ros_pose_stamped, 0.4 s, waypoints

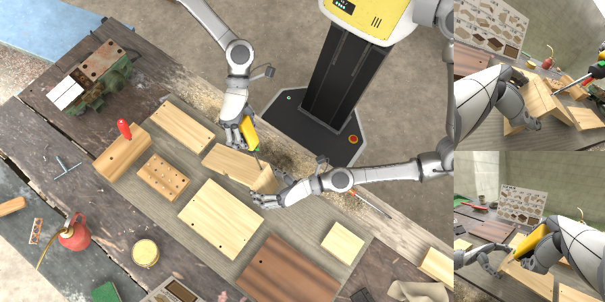R 574 -48 1048, 4 49 -87, 99 7 9, 35, tips 14 25 133, 27 76 135, 7 77 135, -11 46 60. L 598 42 883, 6 -89 -44, -100 -6 -2, 83, tips 10 0 134, 25 -99 136, 6 -100 135, -11 -100 131. Base. Camera 999 182 2055, -33 -23 -92, -61 79 2
right_pose: {position: {x: 0.5743, y: -0.0482, z: 1.0477}, orientation: {x: -0.652, y: -0.714, z: -0.202, w: 0.154}}
right_gripper: {position: 0.0352}
right_thumb: {thumb_x: 0.0144, thumb_y: 0.0248, thumb_z: 0.1335}
right_index: {index_x: 0.0270, index_y: 0.0757, index_z: 0.1353}
right_middle: {middle_x: 0.0070, middle_y: 0.0767, middle_z: 0.1346}
right_ring: {ring_x: -0.0107, ring_y: 0.0463, ring_z: 0.0598}
left_pose: {position: {x: 0.5977, y: 0.0422, z: 0.8835}, orientation: {x: 0.615, y: -0.586, z: 0.389, w: 0.356}}
left_gripper: {position: 0.0835}
left_thumb: {thumb_x: 0.0103, thumb_y: -0.0001, thumb_z: 0.1338}
left_index: {index_x: 0.0251, index_y: -0.0995, index_z: 0.1360}
left_middle: {middle_x: 0.0061, middle_y: -0.1002, middle_z: 0.1354}
left_ring: {ring_x: -0.0111, ring_y: -0.1004, ring_z: 0.1314}
base: {forward: 0.0000, left: 0.0000, turn_left: 0.000}

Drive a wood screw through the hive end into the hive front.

right_pose: {position: {x: 0.5720, y: -0.0440, z: 1.0330}, orientation: {x: -0.658, y: -0.711, z: -0.190, w: 0.159}}
right_gripper: {position: 0.0202}
right_thumb: {thumb_x: 0.0193, thumb_y: 0.0685, thumb_z: 0.1157}
right_index: {index_x: 0.0232, index_y: 0.0522, index_z: 0.1285}
right_middle: {middle_x: 0.0060, middle_y: 0.0544, middle_z: 0.1266}
right_ring: {ring_x: -0.0106, ring_y: 0.0457, ring_z: 0.0605}
left_pose: {position: {x: 0.5972, y: 0.0399, z: 0.8849}, orientation: {x: 0.612, y: -0.587, z: 0.396, w: 0.352}}
left_gripper: {position: 0.0681}
left_thumb: {thumb_x: 0.0054, thumb_y: -0.0472, thumb_z: 0.1278}
left_index: {index_x: 0.0238, index_y: -0.0729, index_z: 0.1350}
left_middle: {middle_x: 0.0064, middle_y: -0.0858, middle_z: 0.1343}
left_ring: {ring_x: -0.0110, ring_y: -0.0923, ring_z: 0.1316}
